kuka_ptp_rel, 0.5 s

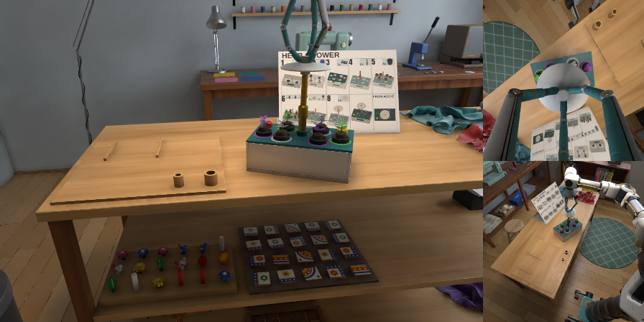R joints 73 69 -65 88 83 -99 -8, 549 -556 295, 0 -1 -100, 91 41 0, 20, tips 0 -16 197, 13 9 198, -15 9 198. Torso joints 507. Base. Camera -301 -303 408, 91 -9 -41, -11 -99 -2

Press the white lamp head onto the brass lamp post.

PTP_REL {A1 -0.04, A2 -0.08, A3 -0.03, A4 -0.18, A5 -0.03, A6 0.07, A7 -0.10}
GRIP(26.7)
SET_thumb({thumb_x 0.0, thumb_y -33.1, thumb_z 11.8})
SET_index({index_x 39.9, index_y 24.5, index_z 20.1})
SET_middle({middle_x -41.4, middle_y 23.8, middle_z 20.4})
